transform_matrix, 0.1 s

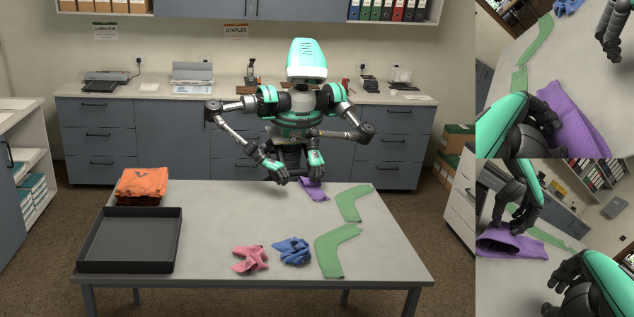R 487 -243 55, 26 28 -93, 62 69 38, 21, tips 15 29 124, 21 65 125, 4 65 125, -13 65 122, -28 68 110. L 459 -79 49, -1 -1 -100, -100 8 1, 23, tips 15 -28 124, 21 -66 126, 4 -66 125, -13 -66 122, -28 -68 109. Base. Camera 2092 -903 1012, -87 23 -44, 25 97 3
right matrix: -0.740 0.621 0.258 0.487 0.672 0.686 0.278 -0.243 -0.005 0.379 -0.925 0.055; gripper: 0.021; thumb: 0.015 0.029 0.124; index: 0.021 0.065 0.125; middle: 0.004 0.065 0.125; ring: -0.013 0.065 0.122; little: -0.028 0.068 0.110
left matrix: -0.079 -0.997 -0.008 0.459 -0.997 0.079 -0.009 -0.079 0.010 0.007 -1.000 0.049; gripper: 0.023; thumb: 0.015 -0.028 0.124; index: 0.021 -0.066 0.126; middle: 0.004 -0.066 0.125; ring: -0.013 -0.066 0.122; little: -0.028 -0.068 0.109
base: 0.000 0.000 0.000

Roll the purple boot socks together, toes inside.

right matrix: -0.740 0.621 0.258 0.487 0.672 0.686 0.278 -0.243 -0.004 0.379 -0.925 0.055; thumb: 0.015 0.030 0.124; index: 0.021 0.065 0.126; middle: 0.004 0.065 0.126; little: -0.028 0.067 0.109
left matrix: -0.078 -0.988 -0.131 0.458 -0.997 0.078 0.004 -0.079 0.006 0.131 -0.991 0.047; gripper: 0.027; thumb: 0.015 -0.026 0.124; index: 0.021 -0.068 0.126; middle: 0.004 -0.068 0.125; ring: -0.013 -0.068 0.122; little: -0.027 -0.070 0.109
